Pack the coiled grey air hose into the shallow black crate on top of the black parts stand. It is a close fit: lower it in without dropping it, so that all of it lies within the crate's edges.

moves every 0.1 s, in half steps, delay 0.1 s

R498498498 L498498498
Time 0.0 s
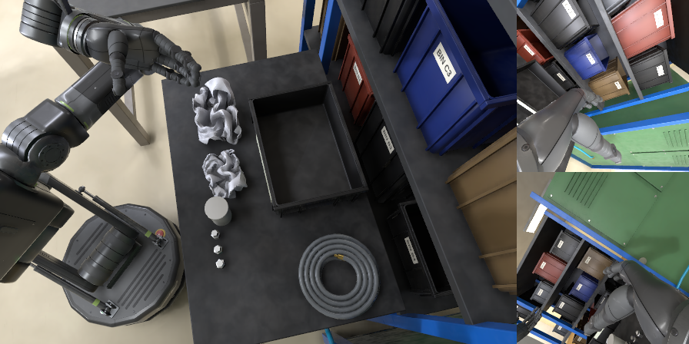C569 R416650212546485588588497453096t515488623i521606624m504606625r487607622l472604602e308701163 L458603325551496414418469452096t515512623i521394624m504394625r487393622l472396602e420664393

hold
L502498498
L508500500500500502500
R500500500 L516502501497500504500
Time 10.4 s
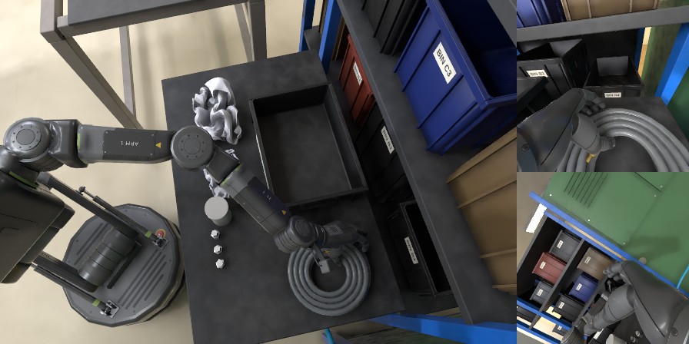C569 R416650211546485588589497454096t515488623i521606624m504606625r487607622l472604602e308701163 L551730275535585461416510446061t512489625i522414625m504412625r487416621l473418609e454671330

L491392523498496502500e502446541
L488396540498492502500e501448547
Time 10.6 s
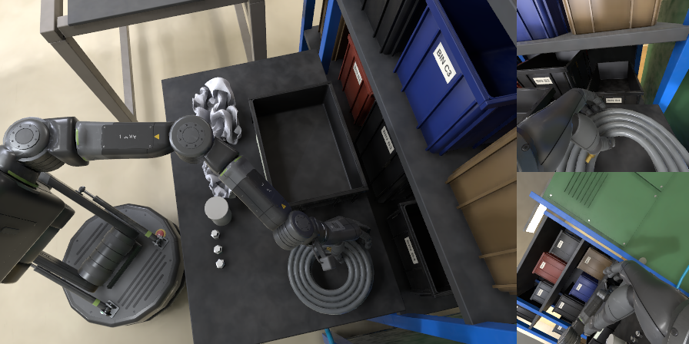C569 R416650212546485588589497454096t515488623i521606624m504606625r487607622l472604602e308701163 L551719277536585462417510445061t513489625i522414625m504412625r487416621l473418609e454665334

L482408560499488504500e495456556
L478426577499486504500t509449481i498529495e489468567
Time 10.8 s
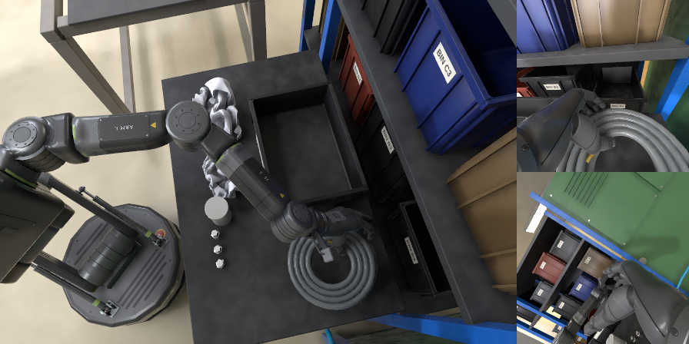C569 R416650211546485588588497454096t515488623i521606624m504606625r487607622l472604602e308701163 L549710283537585463419510442061t513489625i522414625m504412625r487416621l473418609e454661340

L478438587498486502500e483474572
L477454595498486502500e479482573
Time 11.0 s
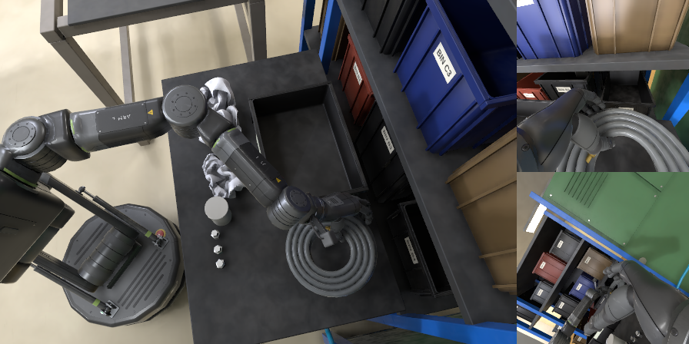C569 R416650212546485588589497454096t515488623i521606624m504606625r487607622l472604602e308701163 L547704292539585465423510437061t514489625i521414625m504412625r487416621l473418609e452658348

L476464599497484504500e473484572
L473474603497484504500
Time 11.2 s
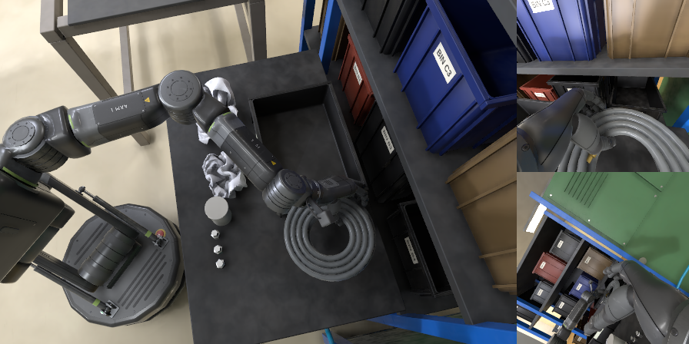C569 R416650212546485588589497454096t515488623i521606624m504606625r487607622l472604602e308701163 L545701303541585468426510433061t514489625i520414625m504412625r487416621l473418609e449656356

L473480603498486502500
L473488603498486502500
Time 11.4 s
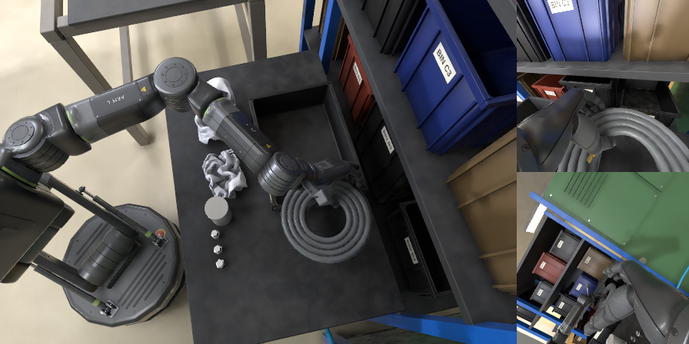C569 R416650212546485588588497454096t515488623i521606624m504606625r487607622l472604602e308701163 L543699314543585470430510429061t514489625i520414625m504412625r487416621l473418609e446656364

L475492603498484502500
L475494603500484502500
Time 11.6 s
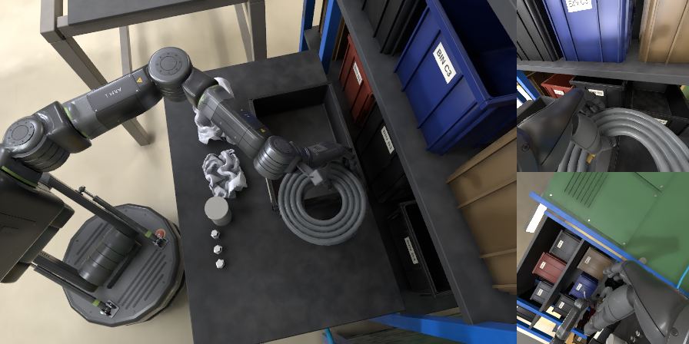C569 R416650212546485588588497454096t515488623i521606624m504606625r487607622l472604602e308701163 L541699324544585472434510426061t514489625i520414625m504412625r487416621l473418609e442657370

L473494605500486502500
L471494602497486504500
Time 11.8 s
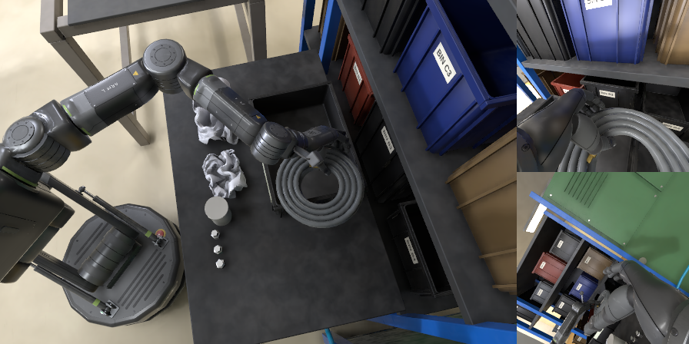C569 R416650212546485588588497454096t515488623i521606624m504606625r487607622l472604602e308701163 L539699335546585475438510422061t514489625i520414625m504412625r487416621l473418609e438657376

L473494603498484502500
L473496603498484502500
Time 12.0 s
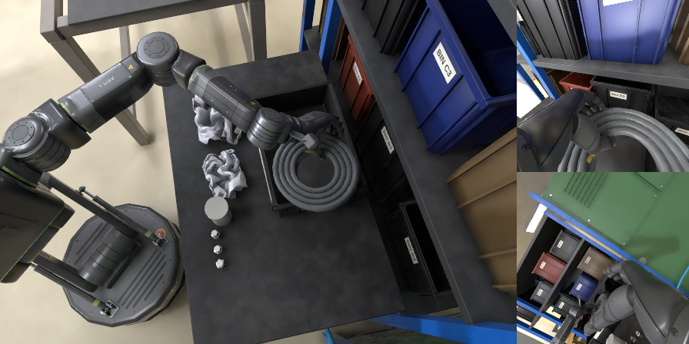C569 R416650212546485588588497454096t515488623i521606624m504606625r487607622l472604602e308701163 L537699344546585476441510420061t514489625i520414625m504412625r487416621l473418609e435657379

L474498601498486502500
L476502589498490502500
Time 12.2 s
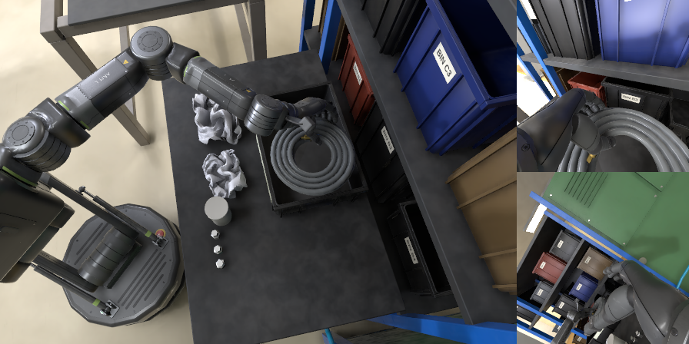C569 R416650212546485588588497454096t515488623i521606624m504606625r487607622l472604602e308701163 L534699357548585480447510416061t514489625i520414625m504412625r487416621l473418609e429658386

L481504576498494502500
L487506555
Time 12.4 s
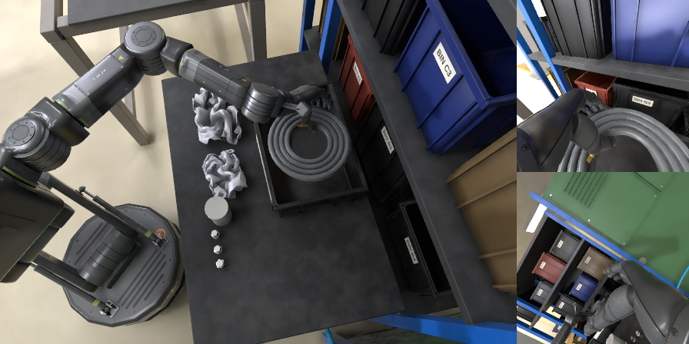C569 R416650212546485588588497454096t515488623i521606624m504606625r487607622l472604602e308701163 L532701366548585481449510415061t514489625i520414625m504412625r487416621l473418609e425658389

L490508539496498501500
L494508519
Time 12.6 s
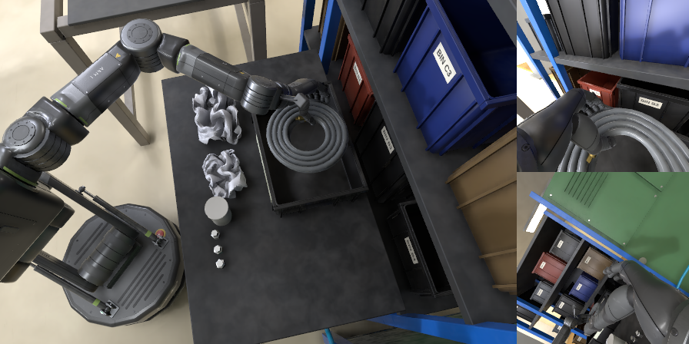C569 R416650212546485588588497453096t515488623i521606624m504606625r487607622l472604602e308701163 L532702369548585481449510415061t514489625i520414625m504412625r487416621l473418609e424658390

L494504509
L495498503498500502500
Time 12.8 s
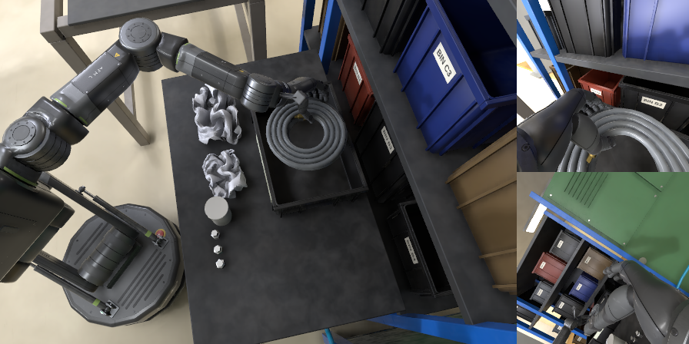C569 R416650212546485588588497453096t515488623i521606624m504606625r487607622l472604602e308701163 L531703371548585480449509414061t514489625i520414625m504412625r487416621l473418609e423658391

L496496501
hold
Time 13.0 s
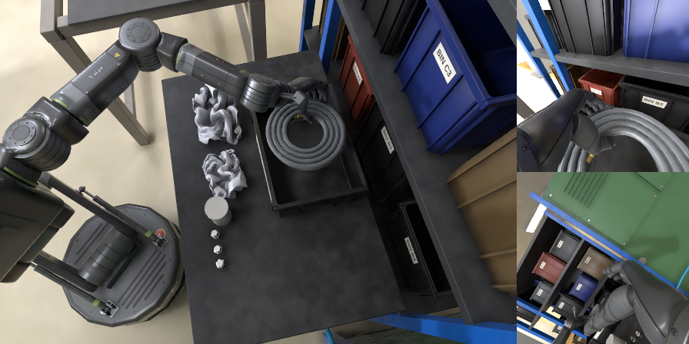C569 R416650212546485588588497453096t515488623i521606624m504606625r487607622l472604602e308701163 L531704371548586480449509414061t514489625i520414625m504412625r487416621l473418609e423658391

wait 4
L496490499
hold
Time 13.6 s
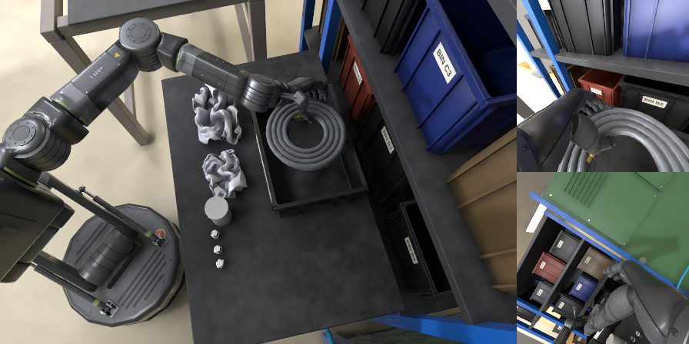C569 R416650212546485588588497453096t515488623i521606624m504606625r487607622l472604602e308701163 L531704371548586481449509414061t514489625i520414625m504412625r487416621l473418609e423658391

hold
hold
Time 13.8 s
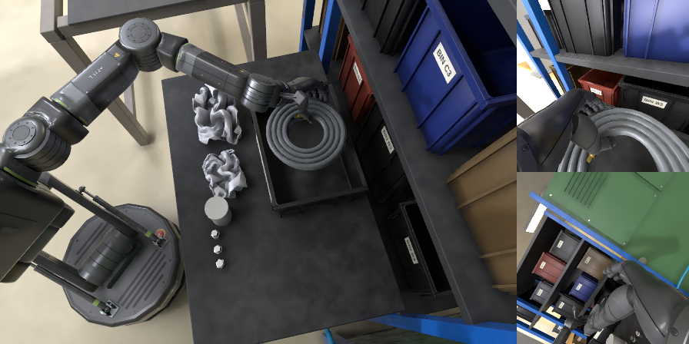C569 R416650212546485588588497454096t515488623i521606624m504606625r487607622l472604602e308701163 L531703371548586480449509414061t514489625i520414625m504412625r487416621l473418609e423658391

L492500498
L490508498
L492514498
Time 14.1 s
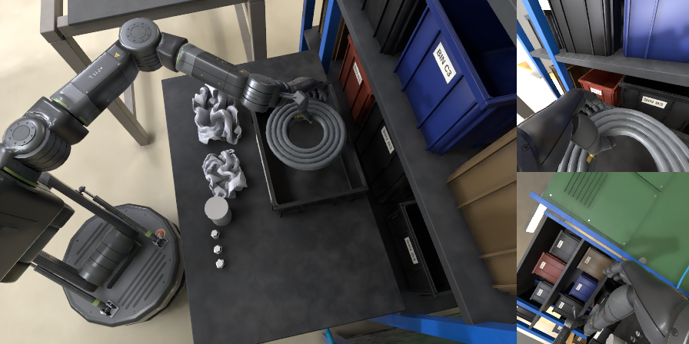C569 R416650212546485588588497453096t515488623i521606624m504606625r487607622l472604602e308701163 L531704371548585480449509414061t515489625i520414625m504412625r487416621l473418609e423658391

L494516499
L496522497
